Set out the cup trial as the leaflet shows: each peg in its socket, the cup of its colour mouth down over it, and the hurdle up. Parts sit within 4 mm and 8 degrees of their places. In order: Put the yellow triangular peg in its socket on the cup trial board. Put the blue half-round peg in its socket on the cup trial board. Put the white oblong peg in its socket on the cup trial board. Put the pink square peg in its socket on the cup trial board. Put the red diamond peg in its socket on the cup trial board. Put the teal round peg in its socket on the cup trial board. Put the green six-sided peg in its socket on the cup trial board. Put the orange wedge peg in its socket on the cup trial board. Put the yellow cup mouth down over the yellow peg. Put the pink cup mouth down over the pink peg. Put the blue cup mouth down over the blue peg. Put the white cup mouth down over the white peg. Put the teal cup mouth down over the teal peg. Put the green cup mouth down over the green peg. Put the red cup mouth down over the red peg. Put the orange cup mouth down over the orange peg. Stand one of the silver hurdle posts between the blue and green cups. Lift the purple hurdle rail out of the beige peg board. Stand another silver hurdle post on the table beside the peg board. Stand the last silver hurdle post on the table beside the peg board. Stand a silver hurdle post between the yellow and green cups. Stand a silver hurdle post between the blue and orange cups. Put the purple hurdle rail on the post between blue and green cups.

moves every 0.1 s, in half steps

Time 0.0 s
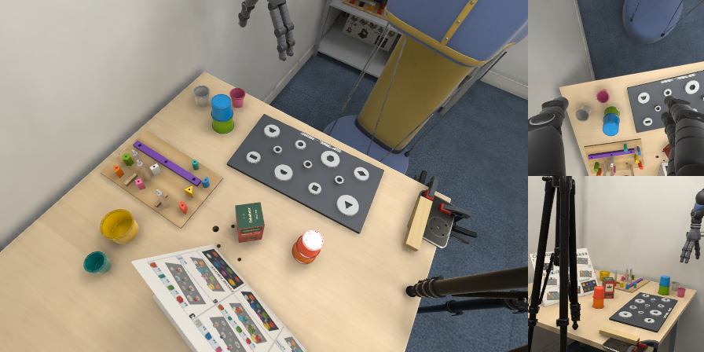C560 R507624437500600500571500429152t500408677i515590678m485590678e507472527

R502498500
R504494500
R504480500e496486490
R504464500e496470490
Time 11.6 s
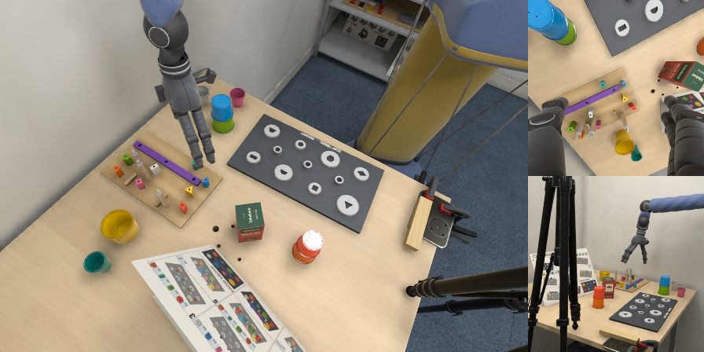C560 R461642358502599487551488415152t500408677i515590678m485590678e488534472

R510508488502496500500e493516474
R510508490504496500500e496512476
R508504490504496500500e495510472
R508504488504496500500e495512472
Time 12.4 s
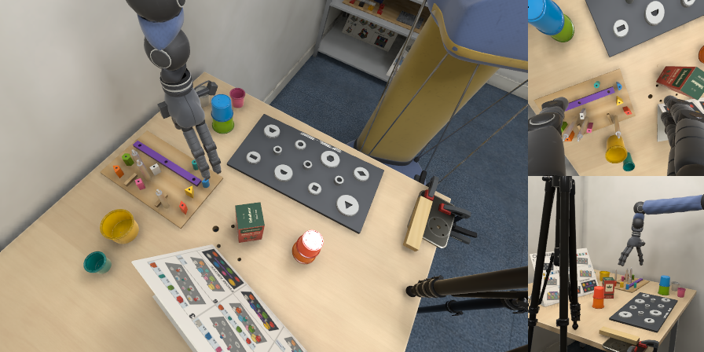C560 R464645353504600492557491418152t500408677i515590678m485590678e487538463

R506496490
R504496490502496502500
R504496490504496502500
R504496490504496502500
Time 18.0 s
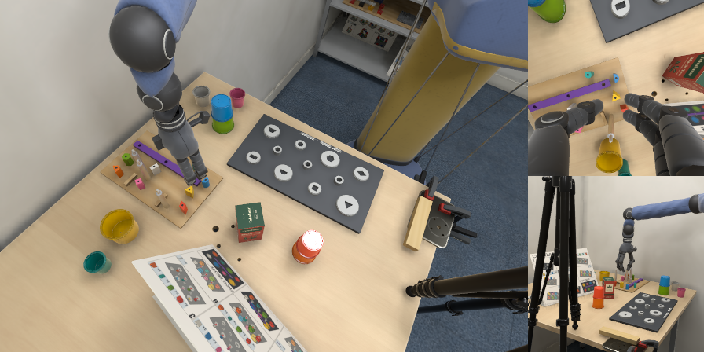C560 R460657343503600498559497420031t500469677i515523678m485523678e485542446

R496518498498502500500t500503499i500496499m500496499
R496520498498504500500t500508497i500492498m500492498
R498518500498504500500t500503499i500498499m500498499
R498518500498502500500t500509498i500496499m500496499
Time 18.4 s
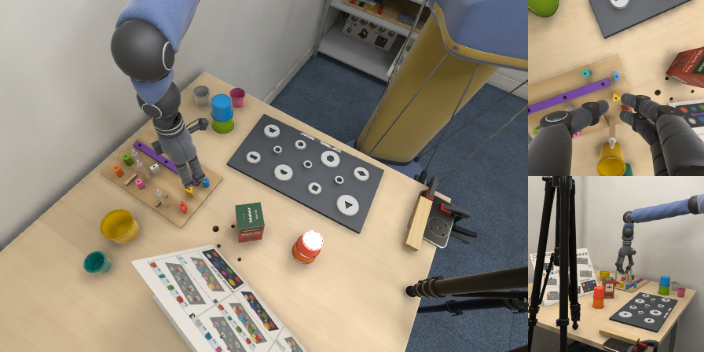C560 R458662342503600497558496418018t500477675i515517677m485517677e485544444

R498516498498502500500t500500501i500504501m500504501
R498514498498502500500t500500501
R498512500498502500500
R500506500
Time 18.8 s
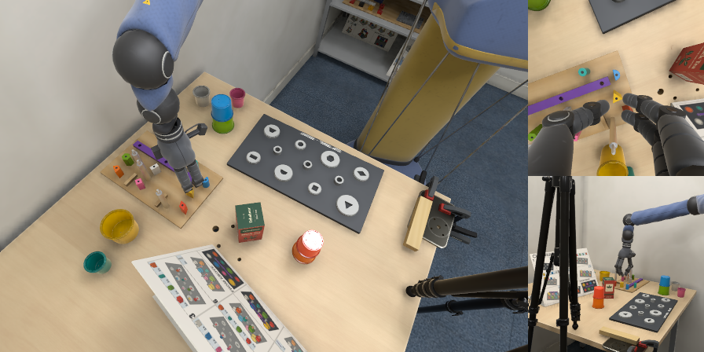C560 R457666342503600496556495418020t500478676i515520678m485520678e485545443

hold
hold
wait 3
R502494502
hold
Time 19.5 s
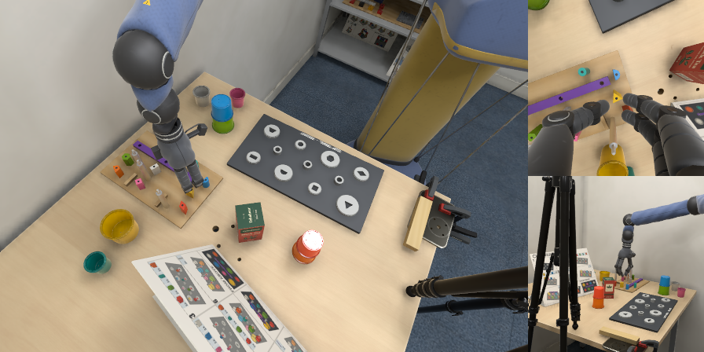C560 R457666342503600496556495418021t500478676i515521678m485521678e485545444

hold
hold
R502504500
R500510500498502500500
R500510500
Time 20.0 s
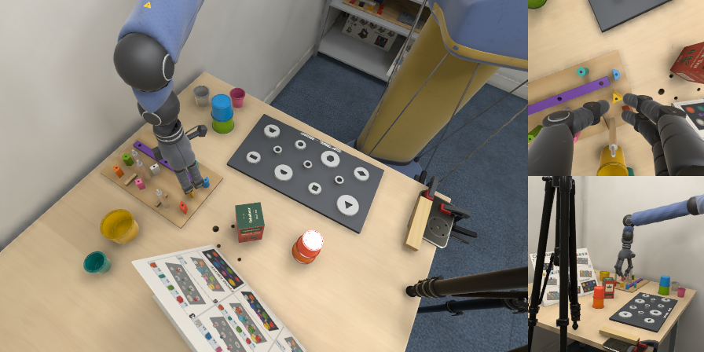C560 R457668341503600495556494417021t500478676i515521678m485521678e485545443

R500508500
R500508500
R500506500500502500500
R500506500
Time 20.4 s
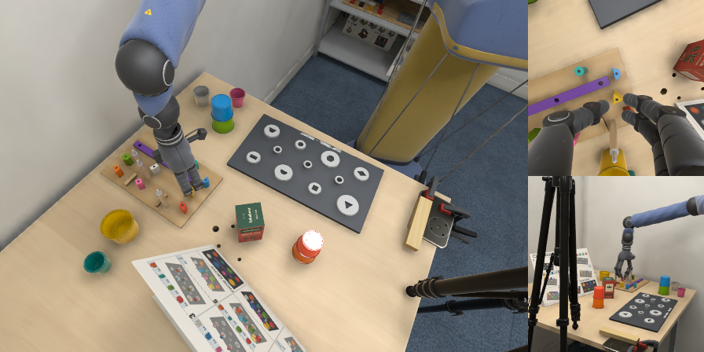C560 R457670341503600495555494417021t500478676i515521678m485521678e485546442

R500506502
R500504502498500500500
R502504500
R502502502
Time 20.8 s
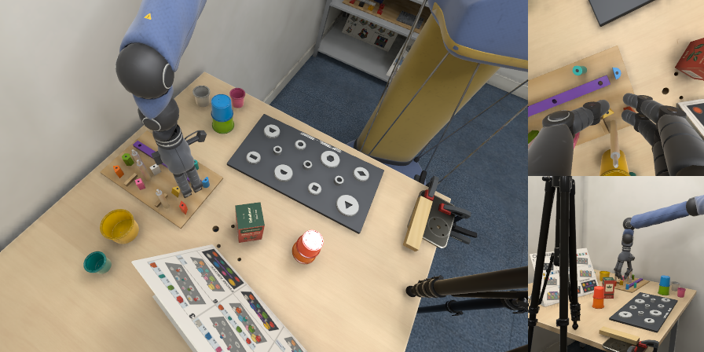C560 R456672341504600494555493417021t500478676i515521678m485521678e485547442

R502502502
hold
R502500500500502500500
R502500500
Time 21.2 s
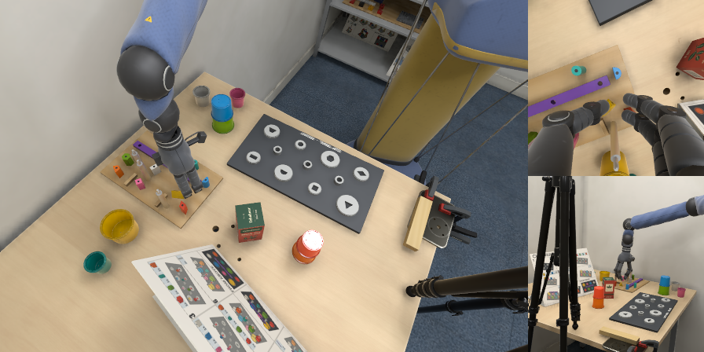C560 R456673341504600494554493416021t500478676i515521678m485521678e485547442

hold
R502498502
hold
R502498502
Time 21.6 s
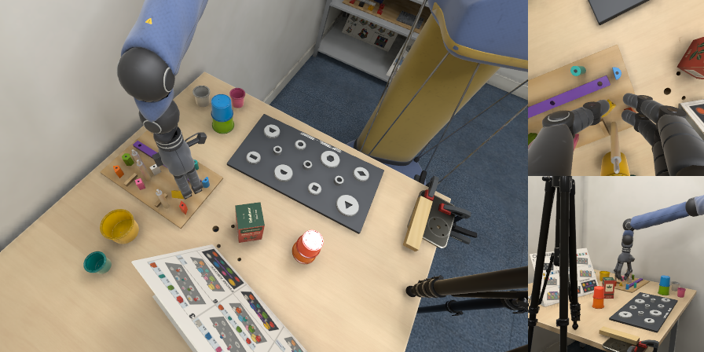C560 R456674341504600494554493416021t500478676i515521678m485521678e485547442

hold
hold
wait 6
R502488500500498500500
R500480502500494500500
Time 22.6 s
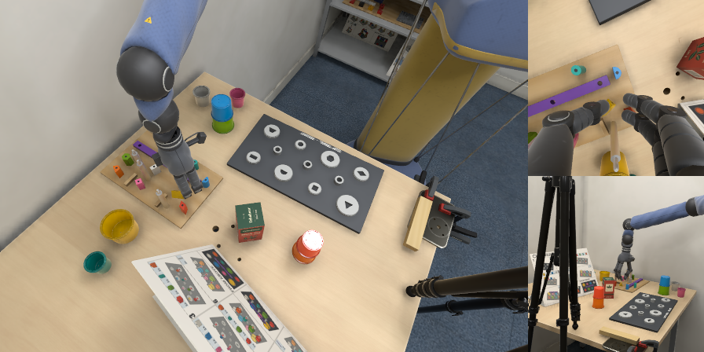C560 R456673341504600494555493417021t500478676i515521678m485521678e485547442

R490478504500476500500
R478484506500458500500
R474500507500454500500e499502472
R478514504500458500500
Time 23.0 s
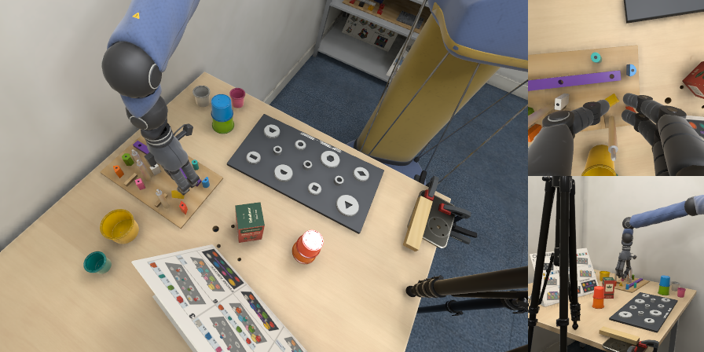C560 R451672342506600496577493437021t500478676i515521678m485521678e485546440

R488512502500476500500
R498510504500492502500
R502504504
hold
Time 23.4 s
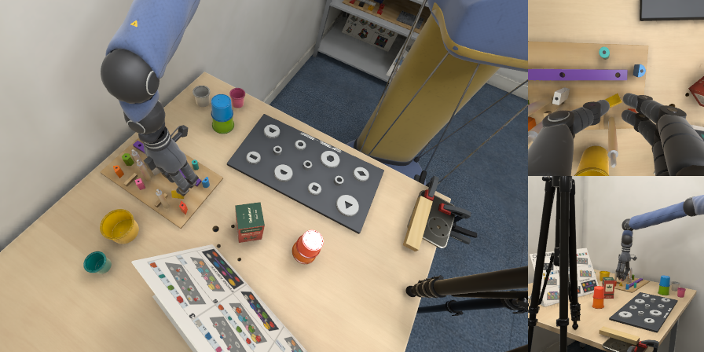C560 R450674342505600496582493443021t500478676i515521678m485521678e486547438

R504496502500500500500
hold
R502496500
hold
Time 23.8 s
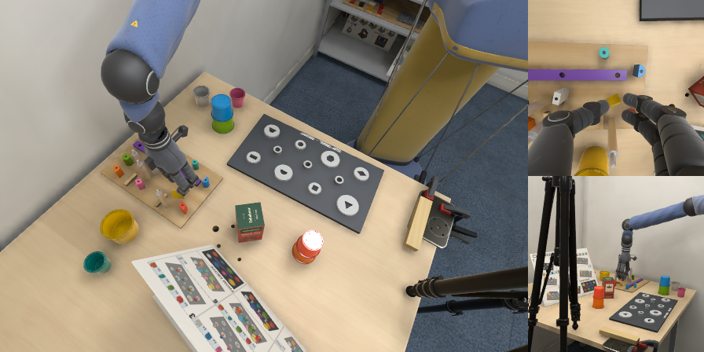C560 R450674342506600496582493443021t500478676i515521678m485521678e486547438

hold
hold
R500498498500486502500t500491500i500509500m500509500
R498500496502470504500t500487500i500513500m500513500
R496500492502456506500
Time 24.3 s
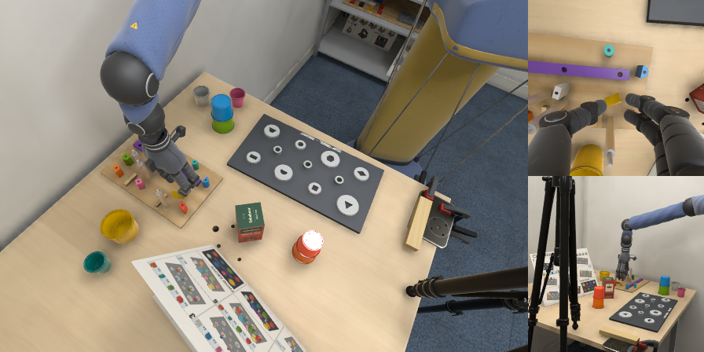C560 R449675342505600497588495453034t500471676i515527678m485527678e486547436

R494502490502448508500
R496502494502454508500
R498500496502464506500
R500496498500480502500
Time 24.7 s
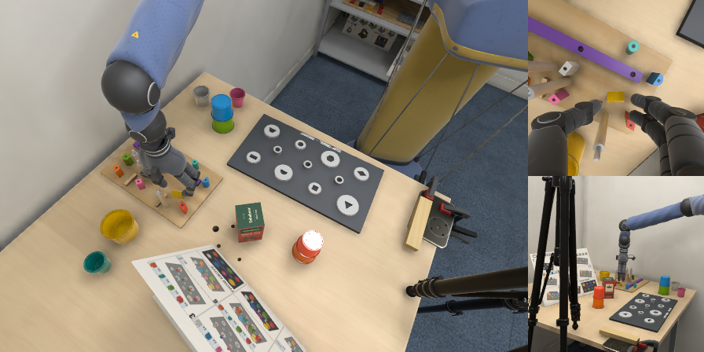C560 R448676340500600500599500486046t500465676i515533678m485533678e486548433

R502496500
hold
hold
hold
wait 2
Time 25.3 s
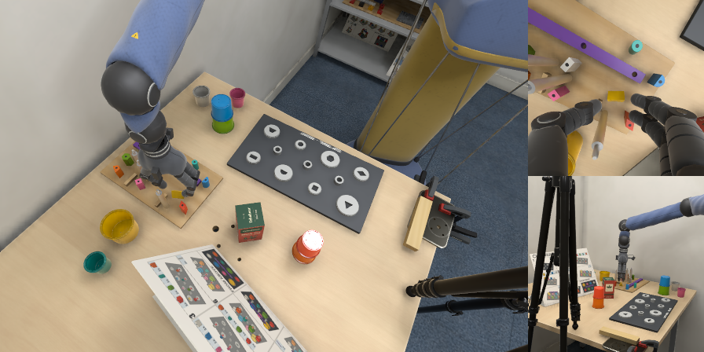C560 R448676340500600500599500488046t500465676i515534678m485534678e486548433

R502506502
R502516502
R504520502500500502500
R504520500
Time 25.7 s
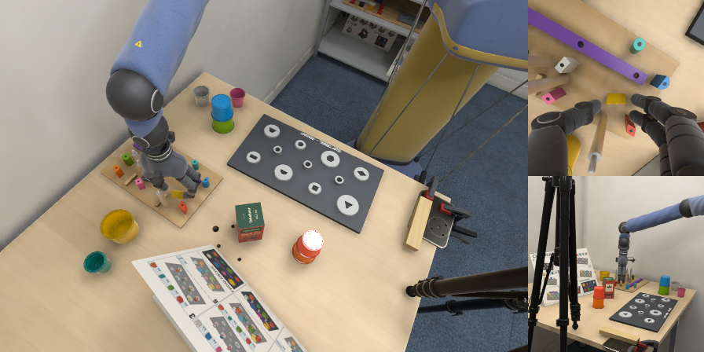C560 R448680340500600500599500488046t500465676i515534678m485534678e486549432

R504514500
R506508502500502500500
R510502500500506500500
R514500498500510500500
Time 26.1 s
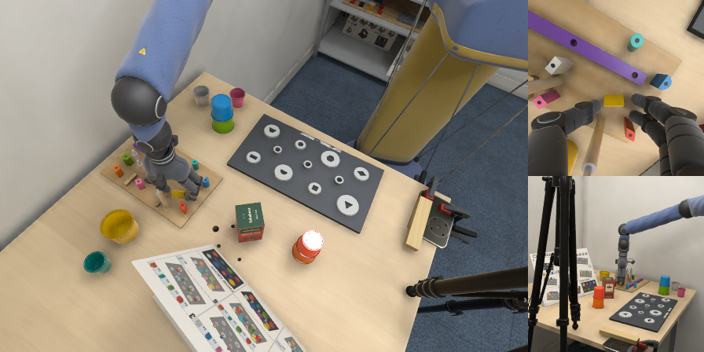C560 R449683339500600500599500484046t500465676i515534678m485534678e486550431

R514500496500512500500
R514502496500512500500
R514504496500512500500
R514502498500510500500
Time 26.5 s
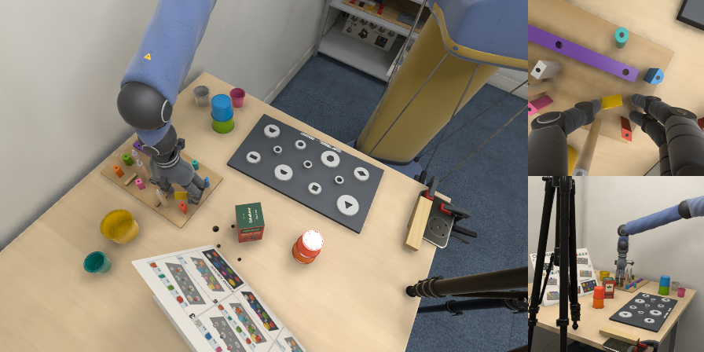C560 R452684338500600500597500475046t500465676i515534678m485534678e486551430

R516498498500510500500
R516496498500512500500
R512496498500510500500
R510498500500506500500
